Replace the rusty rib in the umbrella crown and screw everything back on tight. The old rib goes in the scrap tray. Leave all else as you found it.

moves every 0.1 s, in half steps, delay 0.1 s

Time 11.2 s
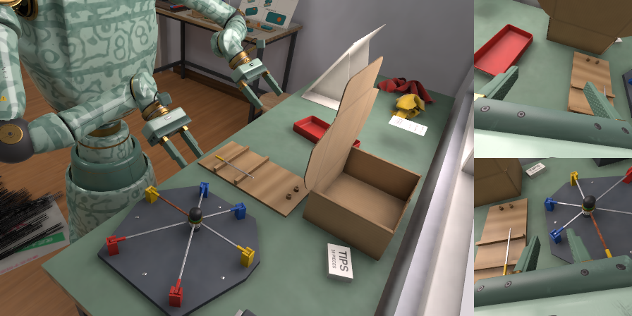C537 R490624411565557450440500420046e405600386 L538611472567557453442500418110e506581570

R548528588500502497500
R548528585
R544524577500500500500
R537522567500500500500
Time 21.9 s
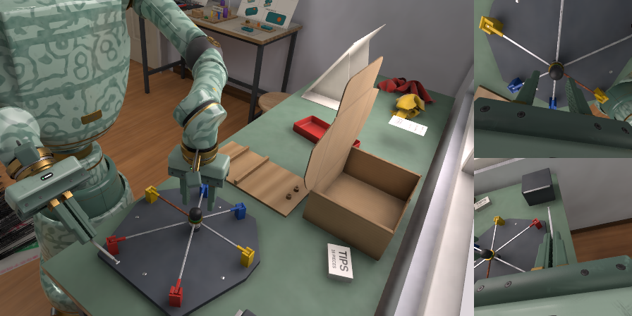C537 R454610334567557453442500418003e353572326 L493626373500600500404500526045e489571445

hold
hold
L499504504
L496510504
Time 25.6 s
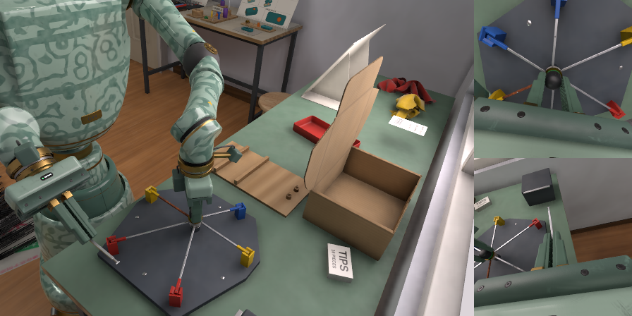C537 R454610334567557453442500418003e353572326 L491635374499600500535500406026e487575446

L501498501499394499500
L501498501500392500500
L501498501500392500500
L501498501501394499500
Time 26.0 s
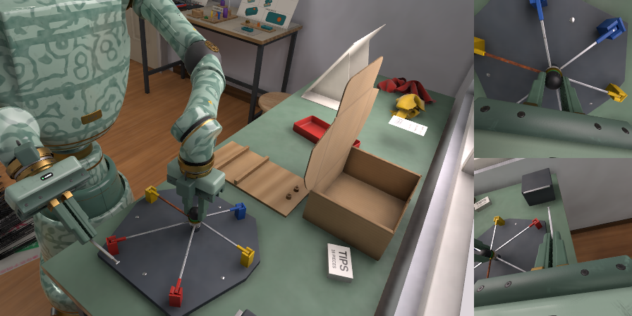C537 R454610334567557453442500418003e353572326 L492634374499600500592501461026e488574446

L501498501500394497500
L501498501500394497500
L500500503499394499500e506492500
L500500503500392500500
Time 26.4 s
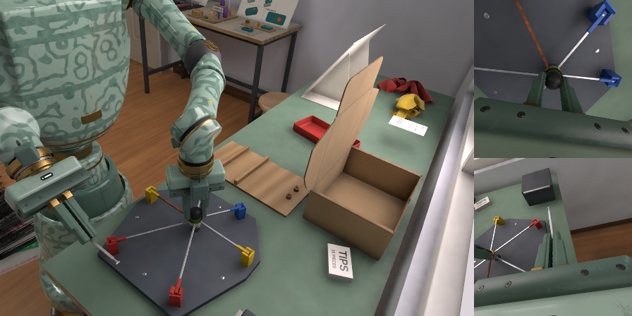C537 R454610334567557453442500418003e353572326 L492634374500600500592500539026e488574446

L500500503500392500500
L500500503500394500500
L500500503499394499500
L500500503499394499500
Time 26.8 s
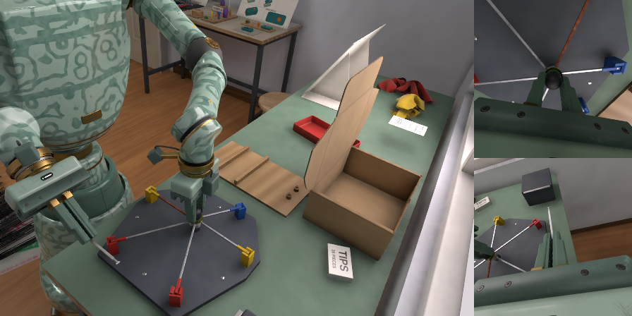C537 R454610334567557453442500418003e353572326 L492634374500600500525500597026e489572446

L500500503500394500500
L500500503500396500500
L500500503500410500500
L499498501500432500500
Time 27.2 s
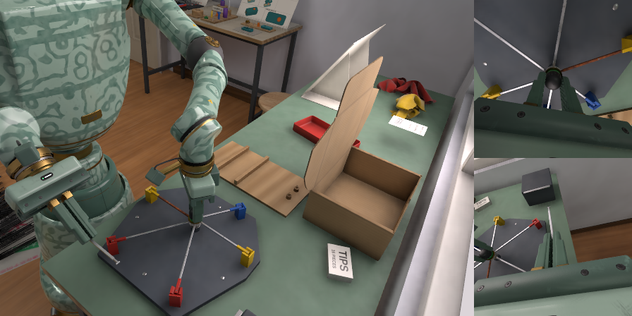C537 R454610334567557453442500418003e353572326 L492634374500600500450500587026e489571446

L500498500500462500500e504490498
hold
L499500501500498500500
hold
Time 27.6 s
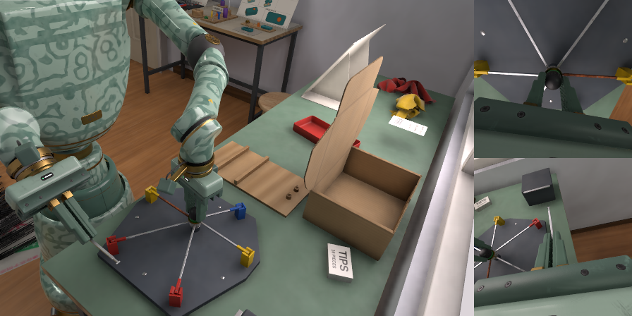C537 R454610334567557453442500418003e353572326 L492634374500600500430500572026e490570446

hold
L500498500500500500513
hold
hold
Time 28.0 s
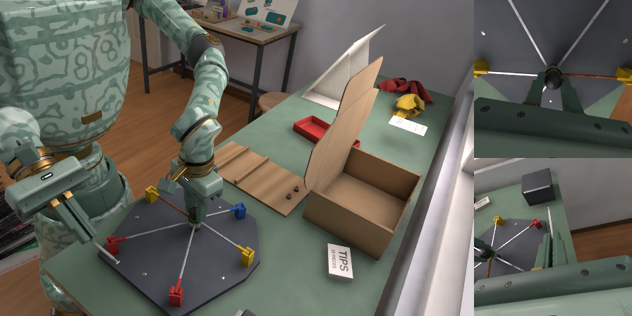C537 R454610334567557453442500418003e353572326 L492634374500600500430500572039e490570446

L499500501
L499500501500506500500
L499498501500530500500
L500498500500558500500
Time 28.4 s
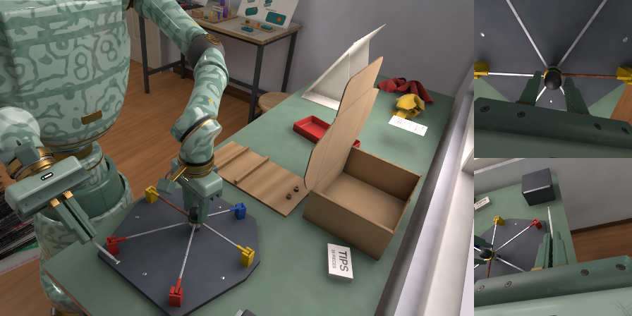C537 R454610334567557453442500418003e353572326 L492634374500600500434500575039e490570446

L501500501500584500500
L499500501503602500500
L499498501503608500500
L499498501500610500500
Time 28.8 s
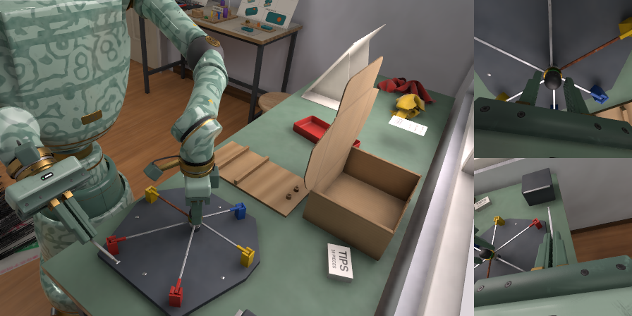C537 R454610334567557453442500418003e353572326 L492634374500600500494500600039e489571446

L500500500500610500500
L500500500501610499500
L499500501503610500500
L499498501501610501500
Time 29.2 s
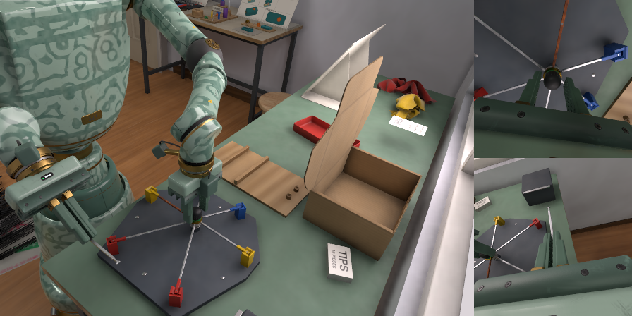C537 R454610334567557453442500418003e353572326 L492634374500600500570500571039e489573446

L500498500500610500500
L500500500501610499500
L500500500501610499500
L499498501501610501500
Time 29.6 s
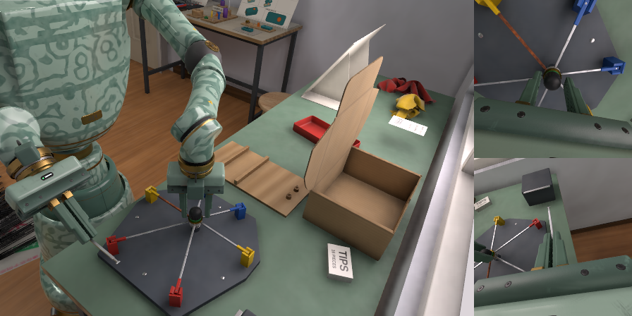C537 R454610334567557453442500418003e353572326 L492634374500600500599500486039e488574446

L499498501501610501500
L500498500501610499500
L500500500501610499500
L497500500500610500500e500496500
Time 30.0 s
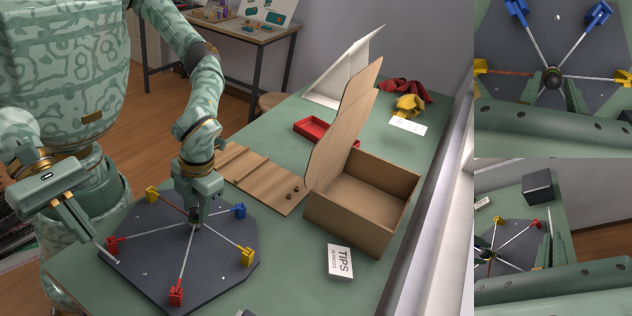C537 R454610334567557453442500418003e353572326 L492634374500600500564500423039e488575446

L499500501500610500500
L501498501501610499500
L500498500503610500500
L499498499501610501500
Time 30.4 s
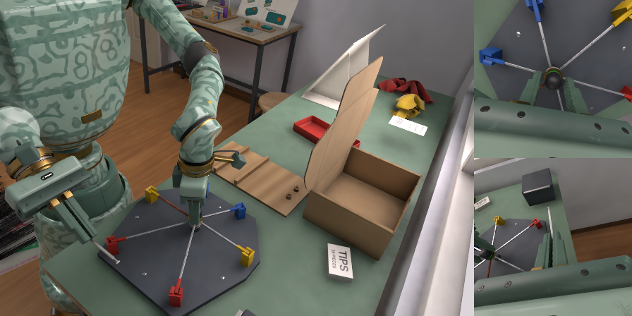C537 R454610334567557453442500418003e353572326 L492634374500600500476500403039e487575446

L499500501500608500500
L500500503500608500500
L501498501500610500500
L500498500500610500500
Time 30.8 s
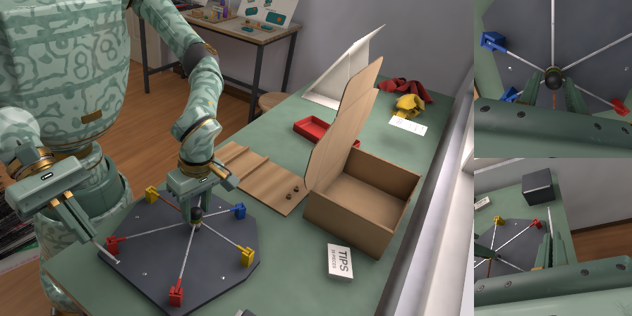C537 R454610334567557453442500418003e353572326 L492634374500600500412500452039e487576446

L499500501501610499500
L499500501503608500500
L499498499501594501500
L500498500500572500500
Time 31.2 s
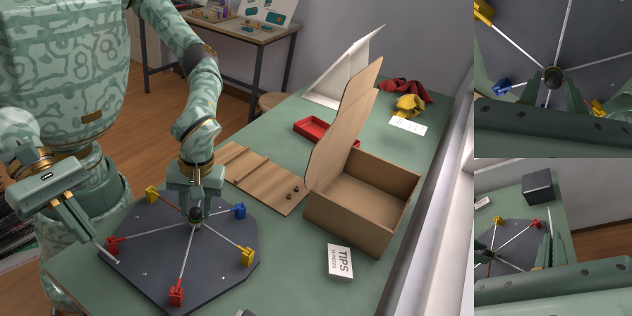C537 R454610334567557453442500418003e353572326 L492634374500600500404500528039e486576446

L499500501500540500500
L499500501500514500500
hold
L500498500
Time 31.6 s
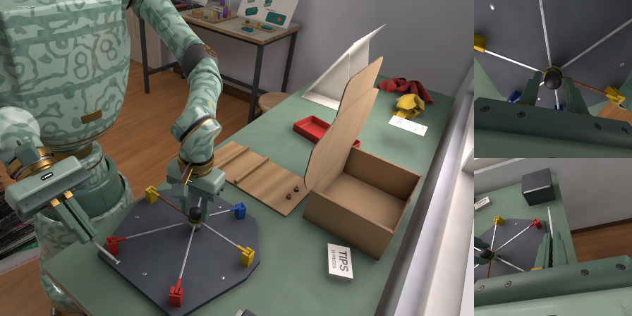C537 R454610334567557453442500418003e353572326 L492634374500600500411500545039e486577446

L500498500500500500462
hold
hold
hold
L499498501500494500500
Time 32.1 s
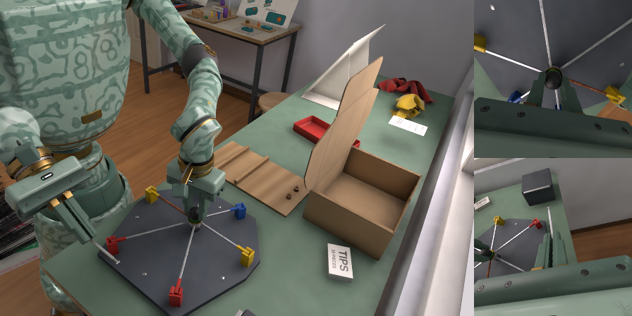C537 R454610334567557453442500418003e353572326 L492634374500600500411500545026e486576446

L499498501500470500500
L499500501500442500500
L500498500500416500500
L500498500497400500500e507494501
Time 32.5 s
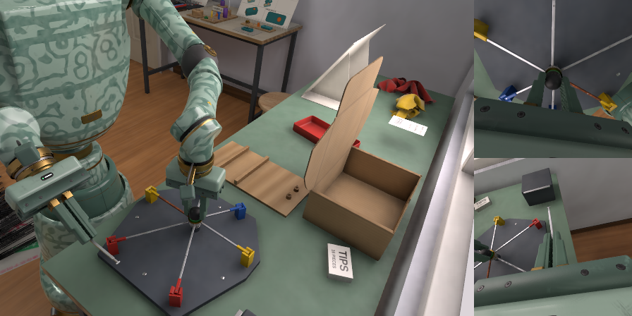C537 R454610334567557453442500418003e353572326 L492634374500600500403500524026e486576446

L500498500497392500500
L500500500499390499500
L500500500499390499500
L500500500499390499500
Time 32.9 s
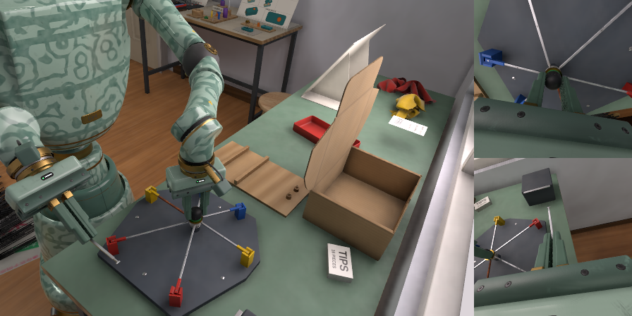C537 R454610334567557453442500418003e353572326 L492634374500600500415500448026e487575446

L501500501499390499500
L501498501499390499500
L501498501499390499500
L501500501499390499500
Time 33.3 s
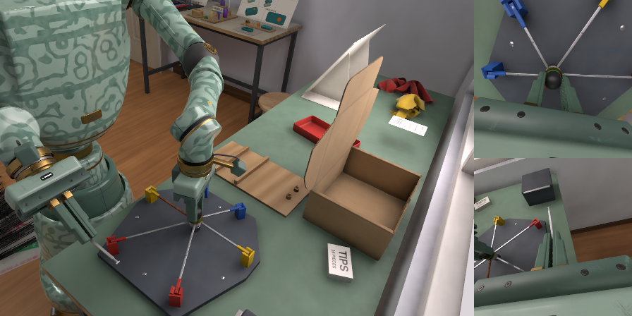C537 R454610334567557453442500418003e353572326 L492634374500600500492500400026e487575446

L501500501499390499500e506492500
L501498501500390500500
L501498501500390500500
L501500501499390499500
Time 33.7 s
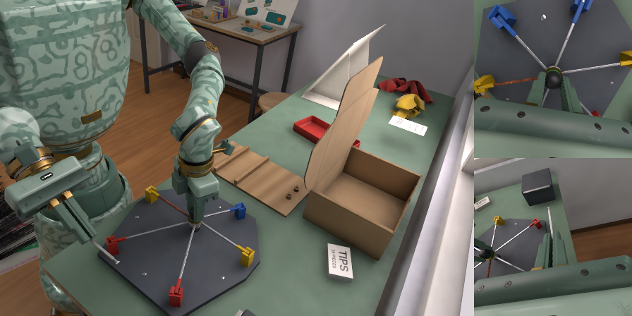C537 R454610334567557453442500418003e353572326 L492634374499600500560500420026e488574446

L501500501499390499500
L501500501500390500500
L501500501500390500500
L501500501500390497500
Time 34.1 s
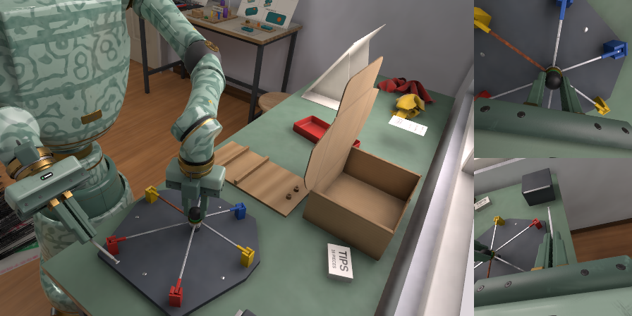C537 R454610334567557453442500418003e353572326 L492634374499600500600501501026e488574446

L501500501499390499500e506490500
L501500501499390499500
L500498503500390500500
L500498503500390500500
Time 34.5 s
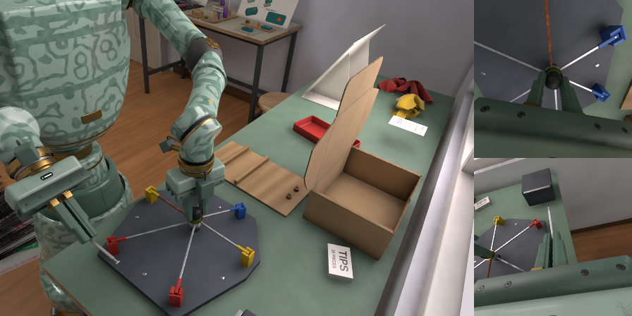C537 R454610334567557453442500418003e353572326 L492634374500600500574500567026e489572446

L500498503500390500500
L500500503499390499500
L500500503499390499500
L501498501500392500500
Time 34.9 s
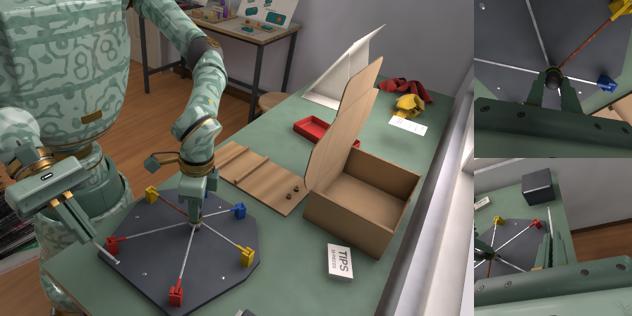C537 R454610334567557453442500418003e353572326 L492634374500600500500500600026e489572446

L501498501500406500500
L500500503500428500500
L499500501500460500500
L500500500500486500500
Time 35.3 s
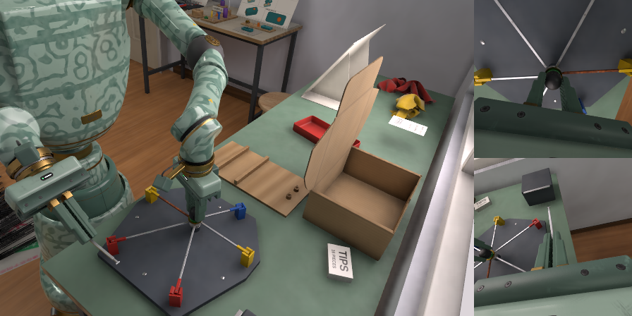C537 R454610334567557453442500418003e353572326 L492634374500600500436500577026e489571446

hold
hold
L500500503500500500513
hold
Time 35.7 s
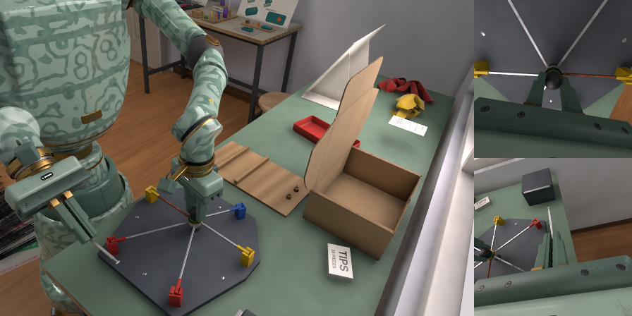C537 R454610334567557453442500418003e353572326 L492634374499600500431499572031e489571446

L500498500
L499498499
L497498500499516499500
L499500501501542499500
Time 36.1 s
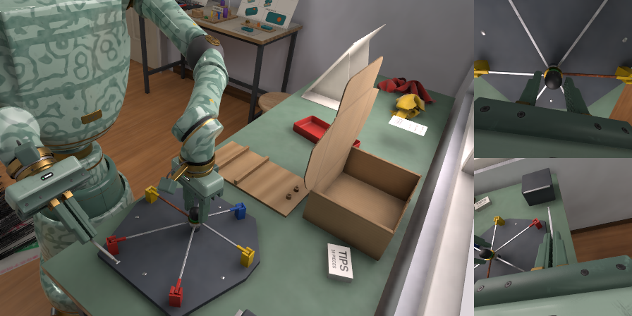C537 R454610334567557453442500418003e353572326 L492634374499600500432500573039e490571446

L500500500501570499500
L500498500500594500500
L499498501501606501500
L499498501501610501500
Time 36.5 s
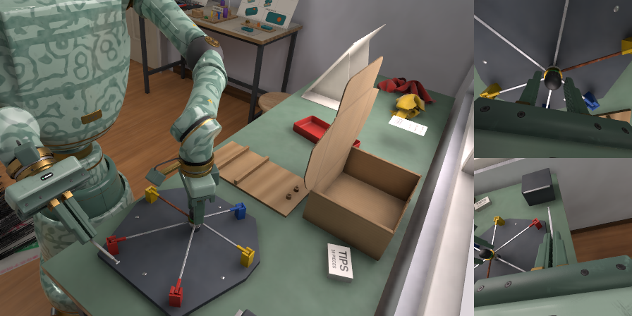C537 R454610334567557453442500418003e353572326 L492634374500600500484500599039e489572446

L500500500501610499500e500498500
L500500500501610499500
L500498500501610501500
L499498501501610501500
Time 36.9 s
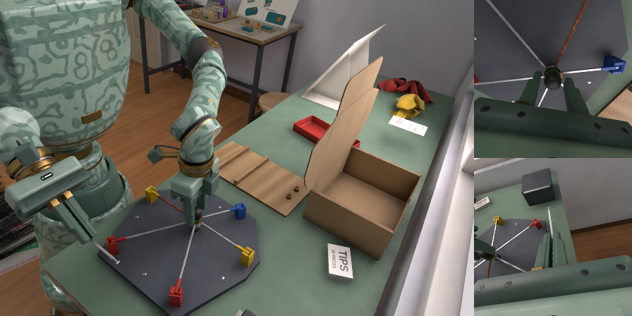C537 R454610334567557453442500418003e353572326 L492634374500600500562500578039e489572446

L499498501500610500500
L499500501500610500500
L500500500501610499500
L500498500501610499500
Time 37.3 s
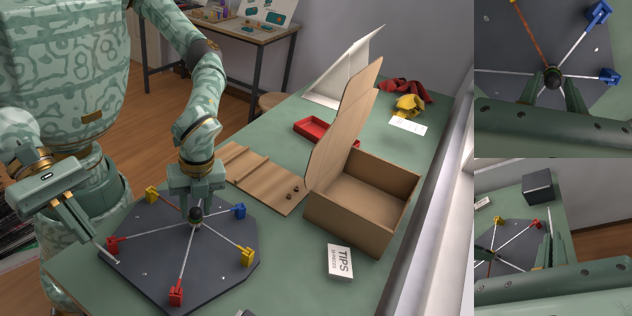C537 R454610334567557453442500418003e353572326 L492634374499600500599501517039e488573446

L499498501503610500500
L499500501503610500500
L500500500500610500500
L500498500500610500500
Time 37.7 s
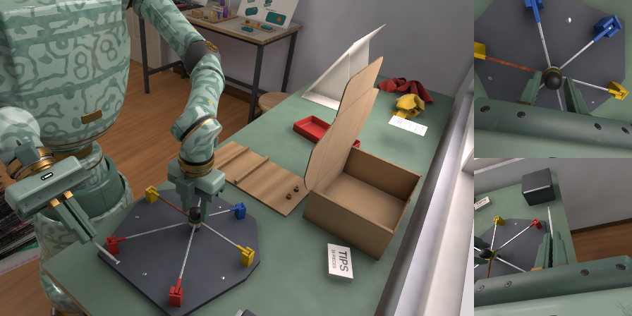C537 R454610334567557453442500418003e353572326 L492634374500600501579500438039e488574446

L500498500500610500500
L497500500500610500500
L499500501501610499500
L500498500501610499500
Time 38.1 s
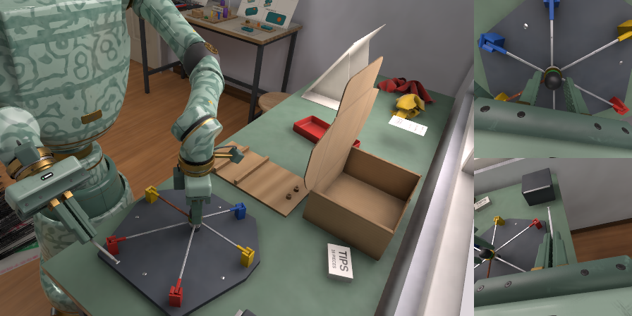C537 R454610334567557453442500418003e353572326 L492634374500600500497500400039e487576446

L500498500501610501500
L501500501501610501500
L499500501501610499500
L499498501501610499500
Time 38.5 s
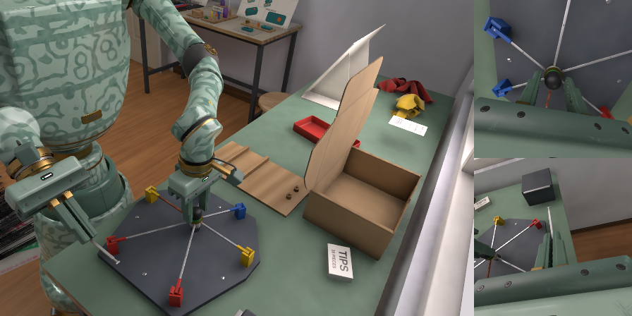C537 R454610334567557453442500418003e353572326 L492634374500600500424500435039e486576446

L500498500500610500500
L500500500501608501500
L499500501501600501500
L499498501500584500500e504496501
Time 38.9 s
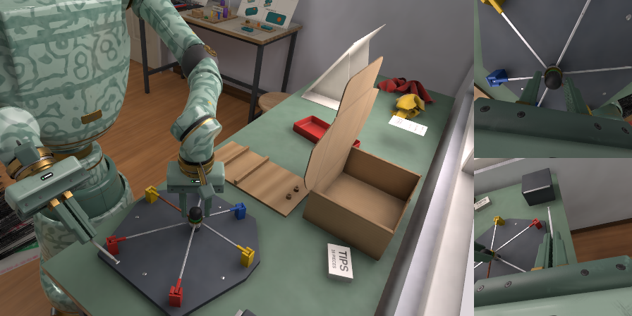C537 R454610334567557453442500418003e353572326 L492634374500600500401500512039e486577446

L500498500500556500500
L500498500500524500500
L500500500500506500500
hold
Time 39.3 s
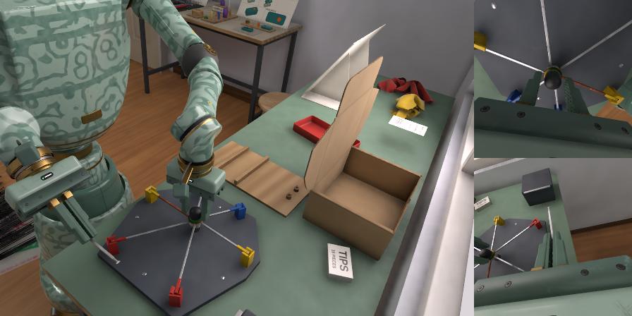C537 R454610334567557453442500418003e353572326 L492634374500600500410500544039e486576446

L499498501
L499498501
hold
L500500500500500500462
hold
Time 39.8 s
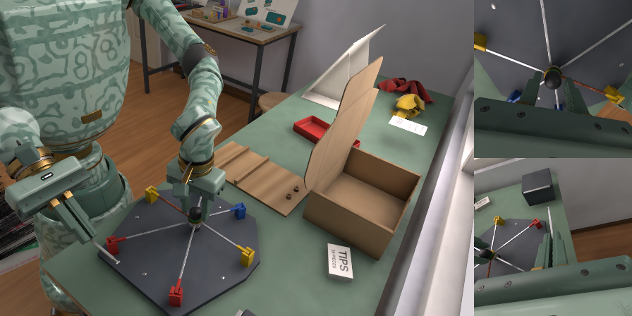C537 R454610334567557453442500418003e353572326 L492634374500600500410500545039e487576446

hold
hold
L499498501500484500500
L499498501500456500500
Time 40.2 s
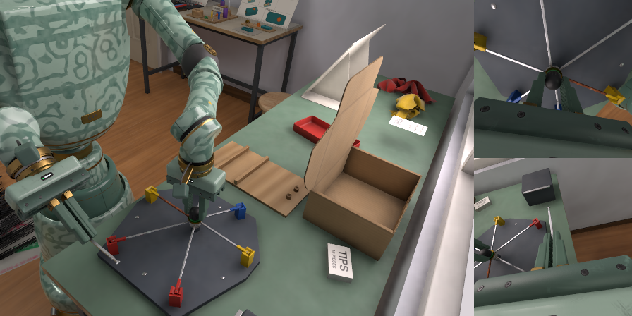C537 R454610334567557453442500418003e353572326 L492634374500600500409500540026e486576446

L499498501499428499500
L499498501499406499500
L500498500497396500500
L500498500499392501500
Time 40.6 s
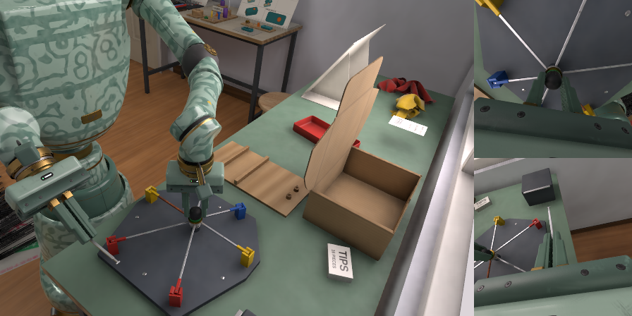C537 R454610334567557453442500418003e353572326 L492634374500600500401500486026e487576446

L500498500500390500500
L500498500499390499500
L500498500499390499500e509494502
L500498500499390499500
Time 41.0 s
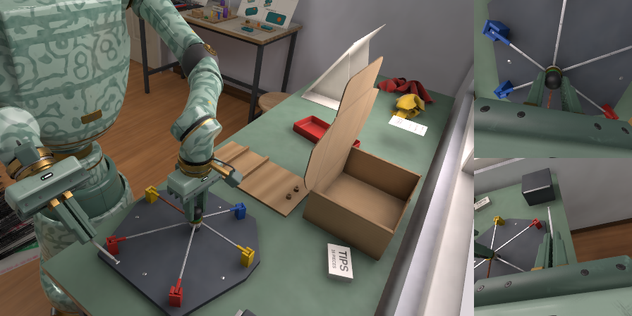C537 R454610334567557453442500418003e353572326 L492634374500600500443500418026e486576446

L501498501499390499500
L501498501499390499500
L501498501499390499500
L501498501499390499500
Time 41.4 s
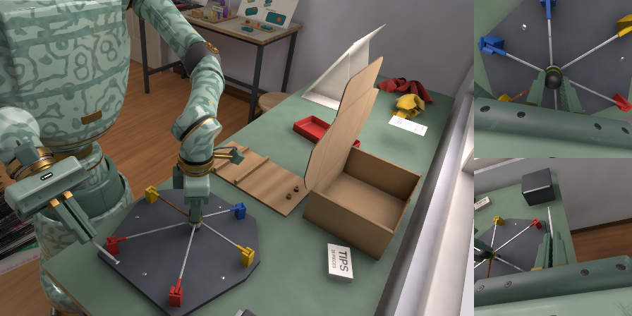C537 R454610334567557453442500418003e353572326 L492634374499600500533500406026e488575446

L501498501499390499500
L501498501500390500500
L501500501500390500500
L501500501501390499500e501490499
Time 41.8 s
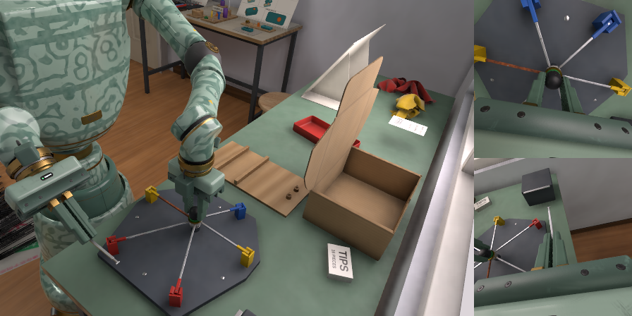C537 R454610334567557453442500418003e353572326 L492634374499600500587501452026e488575446

L501500501500390497500
L501500501499390499500
L501500501500390500500
L501500501500388500500
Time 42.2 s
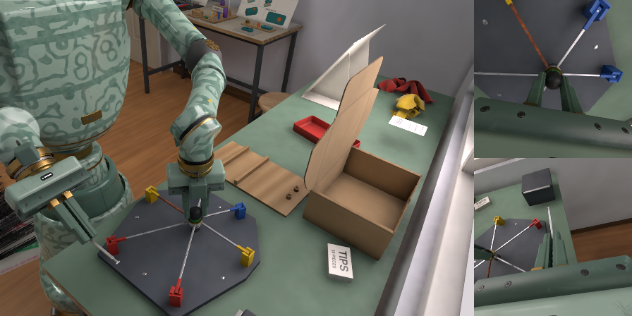C537 R454610334567557453442500418003e353572326 L492634374500600500595500532026e489573446

L500500503499390499500
L500500503499390499500
L500500503500390500500
L500500503500390500500e503488497
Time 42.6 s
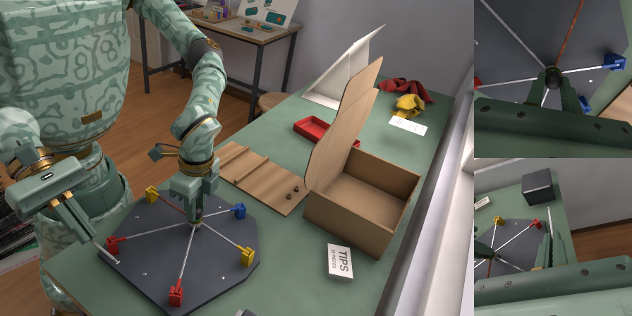C537 R454610334567557453442500418003e353572326 L492634374500600500539500592026e489573446

L500500503500390500500
L500498503500390500500
L500500503500398500500
L500500503500416500500
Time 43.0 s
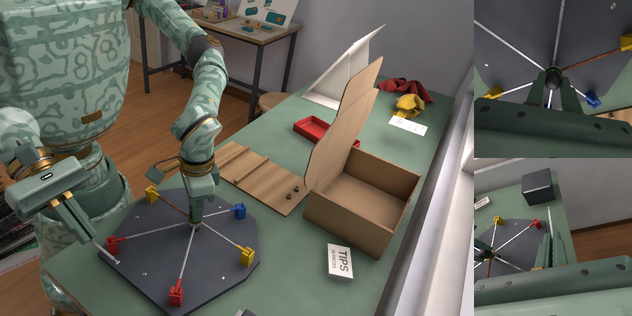C537 R454610334567557453442500418003e353572326 L492634374500600500451500587026e490571446

L499500501499444499500
L500500500500474500500
hold
hold
